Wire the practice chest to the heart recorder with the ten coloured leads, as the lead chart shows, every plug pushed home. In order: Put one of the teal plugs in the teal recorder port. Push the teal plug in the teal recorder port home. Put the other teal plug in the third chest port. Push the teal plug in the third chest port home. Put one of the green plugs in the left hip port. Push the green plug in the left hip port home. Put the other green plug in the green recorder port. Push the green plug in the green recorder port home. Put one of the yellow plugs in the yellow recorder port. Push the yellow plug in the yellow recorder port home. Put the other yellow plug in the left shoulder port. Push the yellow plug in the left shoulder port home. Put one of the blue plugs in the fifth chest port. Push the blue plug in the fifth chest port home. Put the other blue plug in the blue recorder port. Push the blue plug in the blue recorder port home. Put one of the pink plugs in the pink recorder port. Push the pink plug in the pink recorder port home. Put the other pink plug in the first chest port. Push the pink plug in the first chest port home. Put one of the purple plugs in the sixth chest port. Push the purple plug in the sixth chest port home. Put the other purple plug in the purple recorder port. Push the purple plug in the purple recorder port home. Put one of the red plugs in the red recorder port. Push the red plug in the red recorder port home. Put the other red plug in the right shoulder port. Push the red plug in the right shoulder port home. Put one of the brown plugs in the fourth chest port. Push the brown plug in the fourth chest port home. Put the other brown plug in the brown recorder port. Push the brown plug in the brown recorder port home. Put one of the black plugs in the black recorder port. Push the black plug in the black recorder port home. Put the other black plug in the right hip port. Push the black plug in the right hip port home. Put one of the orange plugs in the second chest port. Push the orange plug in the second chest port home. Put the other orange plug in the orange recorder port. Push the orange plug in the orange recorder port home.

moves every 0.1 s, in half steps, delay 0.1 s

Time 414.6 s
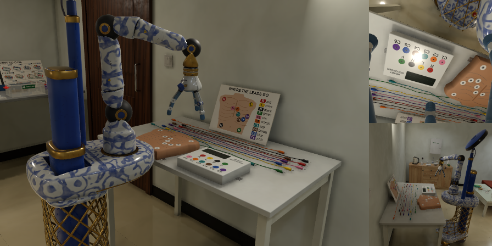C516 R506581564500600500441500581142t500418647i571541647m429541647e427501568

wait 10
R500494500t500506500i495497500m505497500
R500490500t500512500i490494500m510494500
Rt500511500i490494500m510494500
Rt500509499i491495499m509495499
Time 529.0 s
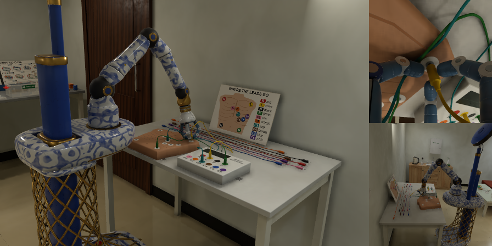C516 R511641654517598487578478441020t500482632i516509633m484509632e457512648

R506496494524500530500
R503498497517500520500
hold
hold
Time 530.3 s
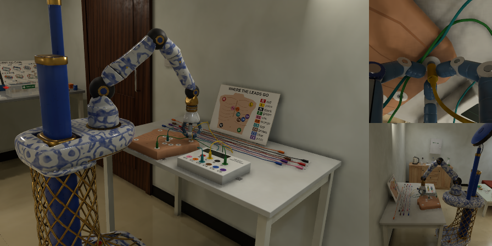C516 R511640654500600500580500440015t500486632i514508633m486508633e468512630

Rt500504500i501500500m504498500
R500500500t500504500i501501500m504498500
Rt500503498i494497497m505497497
Rt500509493i485491489m513492489
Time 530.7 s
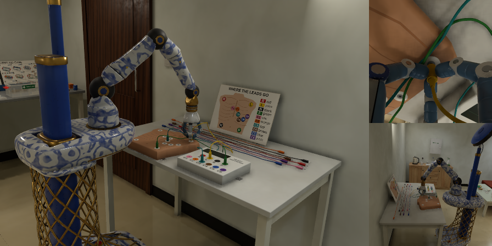C516 R511640654500600500580500440010t500489633i513508633m489506633e468512630

Rt500512491i481489485m517490485
R500500500m516491486
Ri482490486
R500504500
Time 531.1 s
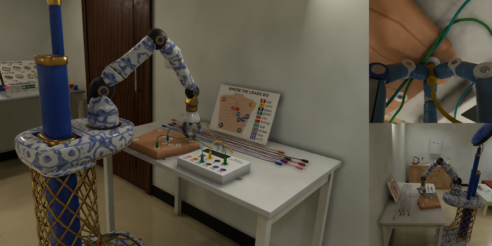C516 R511640655500600500580500440007t500490632i511507632m490505632e468512630

R500508500
R500512500t500512491i481489485m517491486
R500516500t500514489i479488482m519489483
R500518500t500515488i478487480m521488481
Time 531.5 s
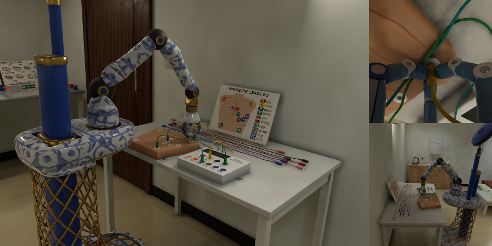C516 R511640655501600500580500440007t500490632i511507632m490505632e468513630

R500520500t500516488i477486479m522488480
hold
R501512499
hold
Ri477486480m521488480
R501508499t500510492i483490486m516491487
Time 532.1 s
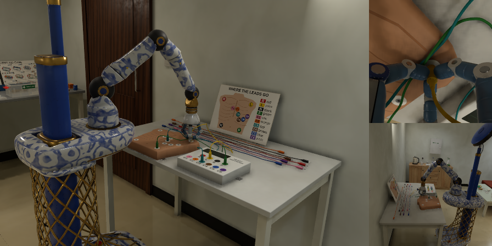C516 R511642655501600500580500440007t500490632i511507632m490505632e469514631

R501504499t500499498i495497496m503499496
Rt500491501i505502500m494504500
Rt500490502i507504501m492506501
Rt500491502i508505502m492506502
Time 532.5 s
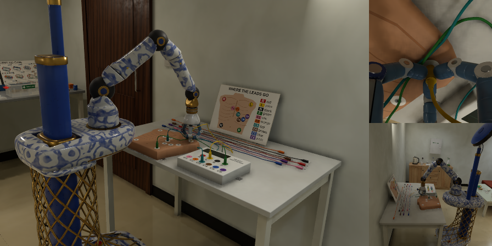C516 R511642655500600500580500440013t500485631i513507631m488506631e469514631

Rt500496501i504503501m496503502
Rt500499500i501501500m499501500
Rt500501500
hold
R500496500
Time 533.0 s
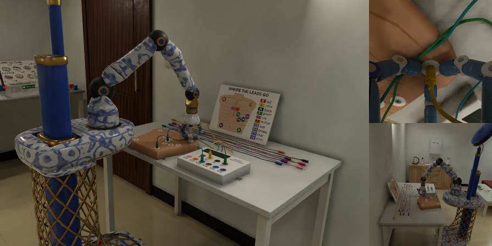C516 R511642654500600500580500440025t500479633i518511633m482510632e469514631

R499478501
R497456500
R491432506501500504500
R484420515506502509500
